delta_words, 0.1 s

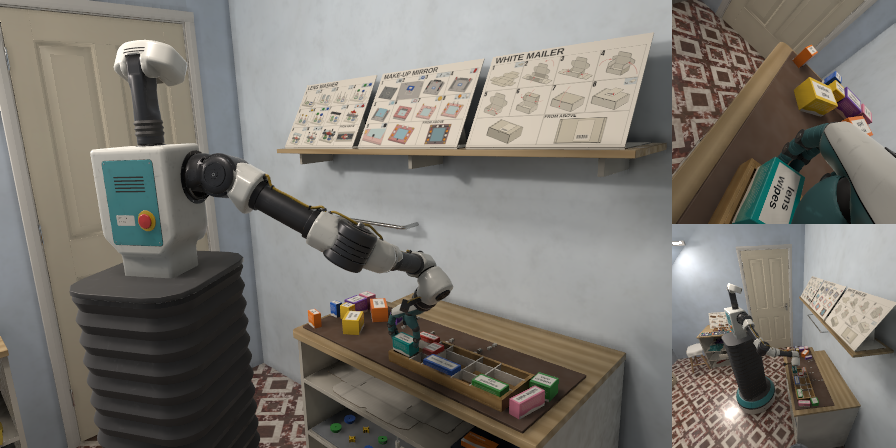R 163 617 1263, 4 99 10, -65 -5 76, 59, tips 15 9 124, 23 83 125, 7 84 126, -10 41 57, -22 42 52. Base. Camera 699, -1 21 98, 100 6 0

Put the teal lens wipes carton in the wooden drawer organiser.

R right 1 down 3 near 2 tipaway 0 close 15t501507500i500495500m500497500r500500500l500500500 B500500500
